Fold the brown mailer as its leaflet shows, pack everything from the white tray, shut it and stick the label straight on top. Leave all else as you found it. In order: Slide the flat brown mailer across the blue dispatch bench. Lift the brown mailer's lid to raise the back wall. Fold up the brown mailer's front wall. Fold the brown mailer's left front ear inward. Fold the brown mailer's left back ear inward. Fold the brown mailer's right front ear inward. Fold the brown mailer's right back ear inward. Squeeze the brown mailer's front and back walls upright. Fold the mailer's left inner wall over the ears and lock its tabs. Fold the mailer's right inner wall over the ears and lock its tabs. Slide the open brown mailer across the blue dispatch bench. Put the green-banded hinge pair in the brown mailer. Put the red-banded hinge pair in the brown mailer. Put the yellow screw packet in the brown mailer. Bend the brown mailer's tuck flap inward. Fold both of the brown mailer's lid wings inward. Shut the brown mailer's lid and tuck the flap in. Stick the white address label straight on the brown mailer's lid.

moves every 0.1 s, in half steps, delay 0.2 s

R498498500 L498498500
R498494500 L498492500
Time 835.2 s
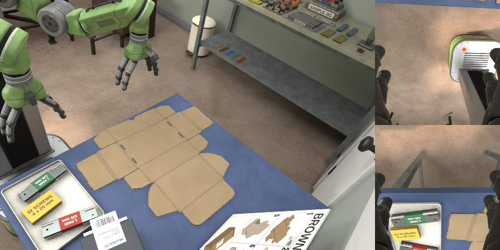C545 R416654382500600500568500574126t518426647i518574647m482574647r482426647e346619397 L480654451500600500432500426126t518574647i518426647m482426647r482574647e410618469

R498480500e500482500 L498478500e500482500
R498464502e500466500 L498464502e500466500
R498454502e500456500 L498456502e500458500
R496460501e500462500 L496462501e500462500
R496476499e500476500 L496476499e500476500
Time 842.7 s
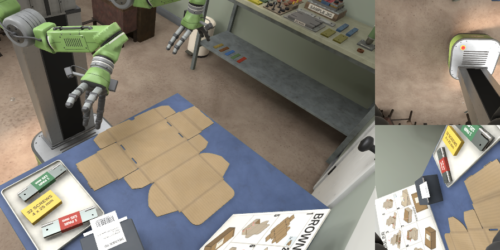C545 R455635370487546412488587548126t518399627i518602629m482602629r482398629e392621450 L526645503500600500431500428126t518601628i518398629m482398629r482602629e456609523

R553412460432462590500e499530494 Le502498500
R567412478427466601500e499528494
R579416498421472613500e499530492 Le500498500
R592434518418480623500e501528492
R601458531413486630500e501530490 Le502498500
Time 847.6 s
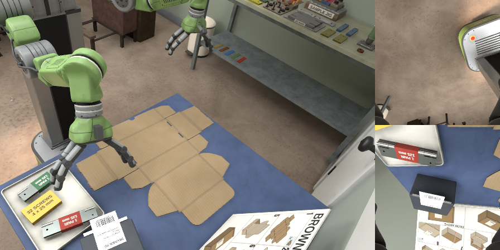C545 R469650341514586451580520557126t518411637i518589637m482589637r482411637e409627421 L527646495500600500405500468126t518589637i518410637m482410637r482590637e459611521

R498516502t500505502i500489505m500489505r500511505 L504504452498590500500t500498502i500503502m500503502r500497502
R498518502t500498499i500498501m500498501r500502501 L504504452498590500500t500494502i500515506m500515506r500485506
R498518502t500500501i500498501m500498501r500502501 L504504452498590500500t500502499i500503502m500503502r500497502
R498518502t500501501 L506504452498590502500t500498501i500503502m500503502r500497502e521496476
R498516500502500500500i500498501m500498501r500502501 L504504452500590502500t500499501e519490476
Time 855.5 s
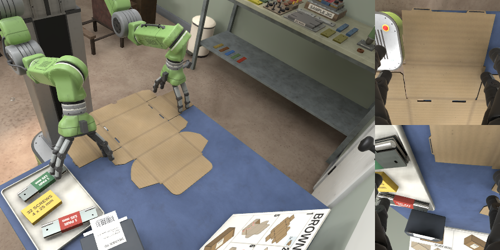C545 R454668361517586452575520563126t518423645i518578645m482576645r482424645e390641441 L512671450504600501572498430126t518574646i518426646m482426646r482572647e461630505

R525468495509496489500t500509500i500489500m500489500r500511500 L394466476467504472500t500499500
R548484488516492482500i500496500m500495500r500505500 L389480482471504476500
R573494481524488473500t500500501i500498501 L389502488478502483500
R592496477528486467500t500504502i500483501m500483501r500517501 L390522494487502490500
R596496476531484466500t500497500i500498500m500499500r500501500 L391534498
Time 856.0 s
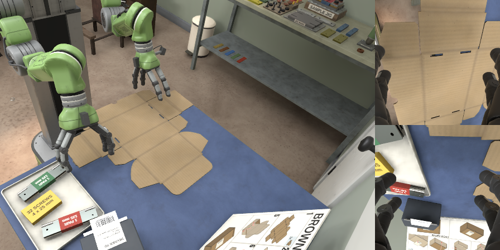C545 R459659360525587458574510566103t518441647i518560647m482559647r482441647e394638435 L490661444524595478567468433126t518574646i518426646m482426647r482574647e445636520

R596496476531484464500t500500499i500499500m500499500r500501500 L399542503496500499500
R596496478531484462500t500500499i500507499m500507499r500493499 L409546504
R594496478529486461500t500502499 L435560504498500500500
R596498478529486463500i500502499 L464578501
R596500478529486465500 L486570502
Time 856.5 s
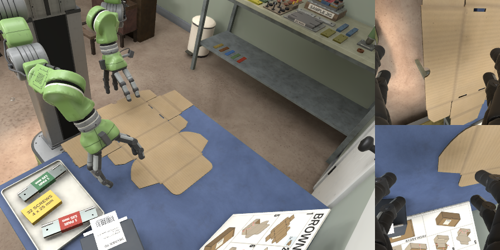C545 R485659355554583487562471573099t518441647i518556647m482555647r482445647e403630420 L464670443529591471565459435126t518574646i518426646m482426647r482574646e441638534

R597502482528486467500 L496542501
R593512502519490474500 L500520502
R584524523510496485500 L500514502
R569526541 L499510504
R553512545
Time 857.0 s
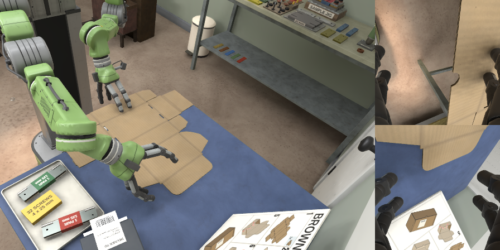C545 R510659351575565512541439568100t518442646i518558646m482557647r482442647e415613404 L459683443529591471564459435126t519574646i518426646m482426647r482575646e442640537

R543502546 L500500502
R539500543 Lt500499501r500498501
R526498530
R512500516500500498500 Lt500498501
hold
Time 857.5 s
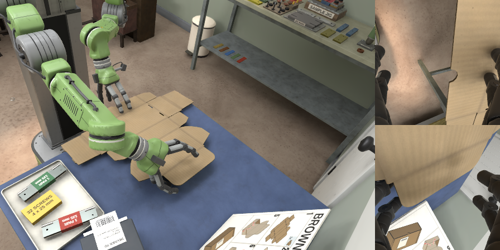C545 R524663361576563513540438567100t518442646i518558646m482558647r482442647e422609407 L459684444529591471564459435126t518575646i518426646m482426647r482575646e442640538

R498498502 Lr500498501
hold
hold
hold
R498498504
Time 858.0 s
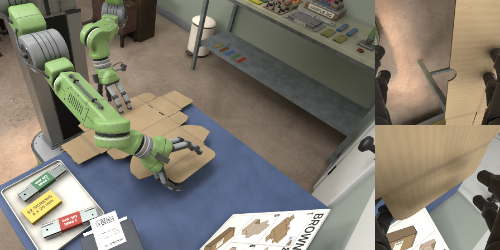C545 R526663362577562514539437567100t518442646i518558646m482558647r482442647e423610407 L459684444529591471564459435126t518574647i518426646m482426647r482574647e442640538

hold
hold
hold
L500492502r500498500
L500482502t500498500
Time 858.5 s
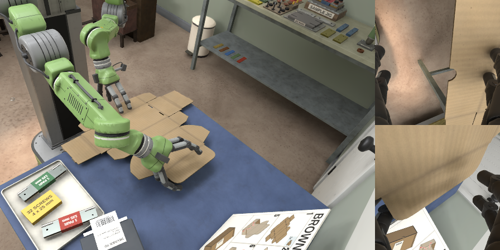C545 R525663363577562514539437567100t518442646i518558646m482558647r482442647e423610408 L459684444529591471564459435126t518574647i518426646m482426647r482574647e442640538

L502474498t500499500
L505472491498500500500t500501500r500501500
L520480472496500498500r500502500
L534490452495500495500
L544498443495500493500
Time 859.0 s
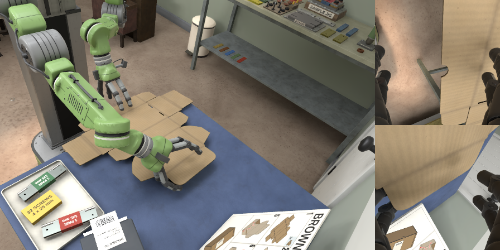C545 R526663363577562514539437567100t518442646i518558646m482558647r482442647e423610408 L460679442529591470564459435126t518574647i518426646m482426647r482573647e442639537

L541500445495500493500
L527510463
L512520483496500498500
L502524498
L500518502
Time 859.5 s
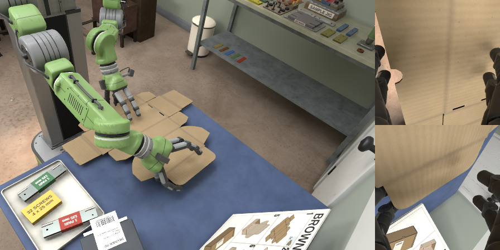C545 R526663362577562514539437567100t518442646i518558646m482558647r482442647e423610408 L469680430532589468563454437126t518574647i518426646m482426647r482574647e442640526

L500516502
R498494502 L498516502t500499500
R498478504502498502500 L500512502
R495456505503496504500 L500508502r500497500
R489426511507492505500 Lt500496501r500496501
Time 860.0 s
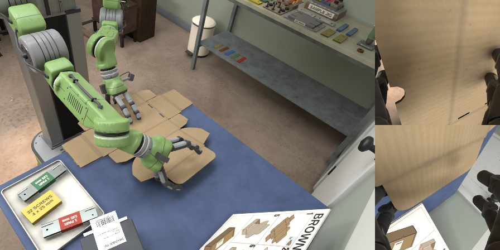C545 R525662363577562514539437567100t518442646i518558646m482558647r482442646e423610408 L470684429533588466562452438126t518576646i518426646m482426647r482577646e442641527

R479408520511490507500
R470398528511488509500 Lt500495502r500495502
R463400536513488510500t500501501 Lt500494502r500494503
R458406543513488510500 Lt500493503r500493503
R453414548513488512500
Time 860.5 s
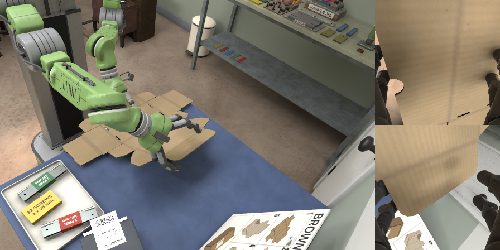C545 R521642368572565524538435566101t518441646i518558646m482558647r482442646e422609407 L470684429534587465562451438126t518577645i518426646m482426647r482577645e442641527

R447424556513488512500e493502507 L500512502t500492503r500492503
R442432563512488514500t500503500e489506509 Lt500491503r500491504
R437444571512492516500e486514514 Lt500491504r500491504
R436456576514496518500t500503500e483512526 Lt500491504r500490504e501500490
R433484582514498518500 Lt500491504
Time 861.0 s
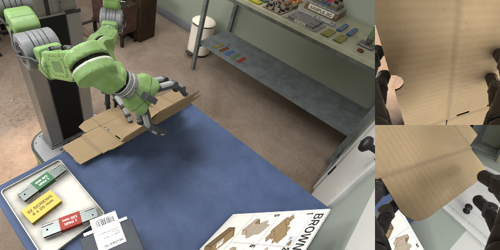C545 R507622381563569536539432562101t518441647i518558646m482558647r482442646e419610409 L470683429535587464561450439126t519576645i518426646m482426647r482576645e442642528

R433508582514498518500
R436536578514498518500 Lt499491503r500491504
R440552573514500518500
R447568568514500516500
R454574563510498513500 Lr500493502
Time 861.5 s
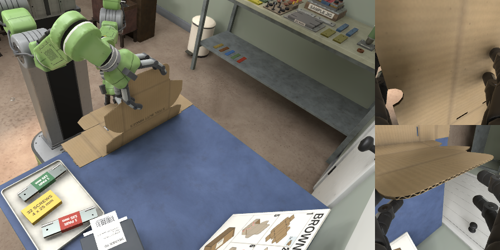C545 R490623401553573543549432555098t518443647i518558646m482558647r482442646e411616418 L470684429534587465562451438126t518573647i518426646m482426647r482573647e442642527

R466564548507498509500
R478550533t501499500
R485540524504500502500t501498500 Lt500494502
R487536521504500502500 Lr500494502
R492522515t500498500 Lt500494501
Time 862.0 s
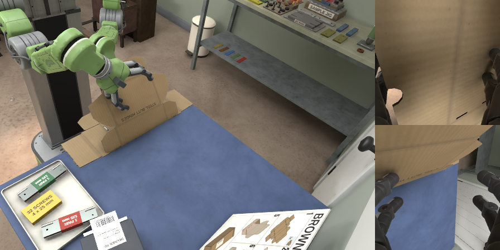C545 R481639413547574548554433551098t519444647i518558646m482558647r482442646e402626429 L470684429534587465562451438126t518573647i518426646m482426647r482573647e442642527

Rt500498500 Lt500495501
R500502502t500498500
Lr500494502
hold
Rt500498499 Lt500495502r500495502
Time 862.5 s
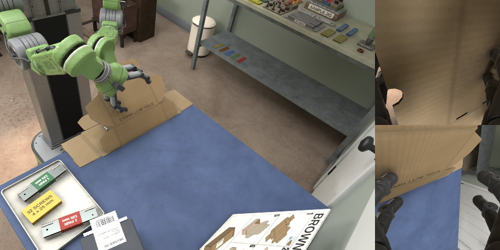C545 R480643415546574549555433550099t519443647i518558646m482558647r482442646e400629432 L470684429534587465562451438126t518573646i518426646m482426647r482573647e442642527

hold
hold
Lt500495502
Rt499498500
hold
hold
hold
Lt500495502
Rt501499500
hold
Lr500495502
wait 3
Rt501500500
hold
hold
R512464483498498498500 Lr500495501
R525428463497498496500
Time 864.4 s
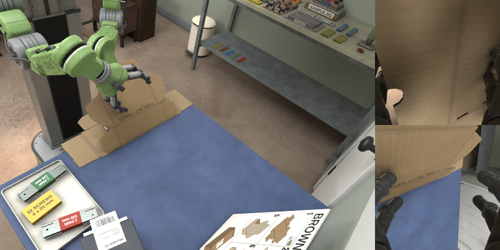C545 R480643415546574549554433551100t519441646i518558646m482558647r482442646e400629432 L470684429534587465562451438126t518574647i518426646m482426647r482574647e442642527

R535412446493498493500t499500500
R540422439491500491500t499501501
R543432431490500487500 Lr500495502
R544442425490500483500
R539460414488500482500e531472444 Le501498496
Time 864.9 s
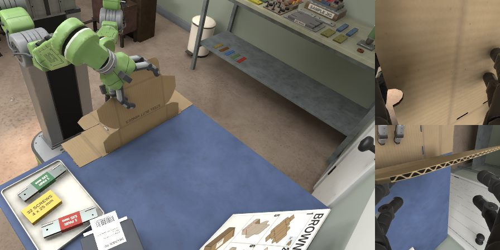C545 R488626403549574546550433554100t518442647i518558646m482558647r482442646e408619423 L470684429534587465562451438126t518574647i518426646m482426647r482574646e442642527

R526476407488502486500t500497499i500503500m500503500r500497500
R483500413482504502500t500491499i500508500m500509500r500491500 Lt500495501
R439518426474506517500t500489500i500514500m500514500r500486500
R411532440470508526500t500486499i500516498m500516498r500484498
R407542454472508529500t500484496i500517495m500516495r500484495e468502516 Lt500495502r500495503e501502494
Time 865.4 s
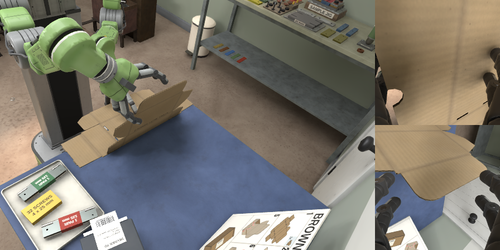C545 R492620381554576537546437562111t518436647i518563647m482564647r482436647e414611410 L470684429534587465562451438126t518574646i518426646m482426647r482574646e442641527

R408558476474506527500t500485493i500516492m500516492r500484492e459512535 Le501504494
R413572501477506525500t500487492e455526553 Lr500494503e501504494
R415582517481504524500e451536564 Le501504494
R416584524483504524500e451538566 Le501504494
R418584526483504524500t500500499i500501499m500501499r500499499e451538566 Lr500494502e501504494
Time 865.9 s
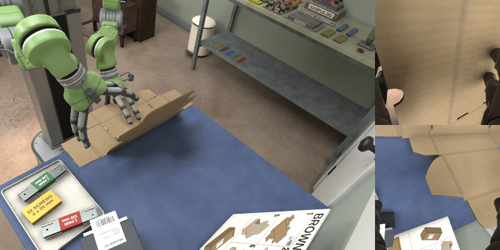C545 R468634374537592515561463570126t518414639i518586639m482586639r482414639e405613416 L470684429534587465562451438126t519574646i518426646m482426647r482575647e442642527

R428580525483504522500t500501500e456536563
R456574529487502523500e473530551
R489568535491502523500e495524536 L497504506t500494501i500503500m500503500r500494501
R529568544495502526500e521516523 L490486515500500498500t500490500i500509500m500509500r500490500
R554572551496502528500 L483468526495498493500t500487500i500512500m500512500r500487500e498494532
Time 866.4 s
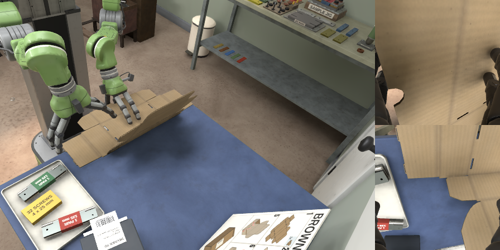C545 R452654380519598502568485572126t518412637i518588638m482588638r482412638e394622431 L470684429534587465562451438126t519574646i518426646m482426647r482574647e442642527

R555580545497502522500 L484460528486498484500t500489500i500512500m500511500r500489500e500492550
R536584533498500514500 L493462525477498477500t500493500i500505500m500509500r500491500e504492561
R516564516499500506500 L497468522473500472500t500495500i500505500m500504500r500496500
R505536505 L500468514473500472500t500501500i500502500m500501500r500499500
R500522500 L505470505478500479500t500503501i500508501m500506501r500495501
